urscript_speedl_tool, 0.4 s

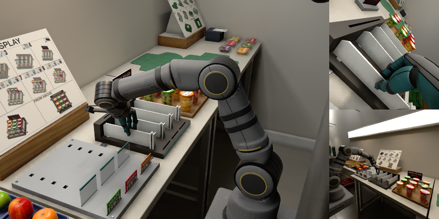R -107 540 914, 8 100 4, 40 -7 91, 0, tips 13 35 105, 18 46 106, 4 46 105. Base. Camera 1401, 1 45 89, 100 -2 0

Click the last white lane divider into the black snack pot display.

speedl(in_tool([0.000, -0.002, 0.018, 0.00, 0.00, 0.00]), a=5)
rq_move(255)
set_thumb([0.010, 0.065, -0.045])
set_index([-0.003, -0.046, -0.030])
set_middle([0.000, -0.024, -0.013])
set_base([0.000, 0.000, 0.000])
